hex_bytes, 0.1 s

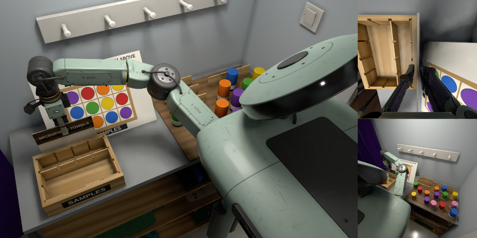R -385 765 667, 0 100 0, -45 0 89, 14. Base. Camera 1709, 2 73 69, 100 -2 0

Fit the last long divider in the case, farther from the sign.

800801746800800800E21800800800
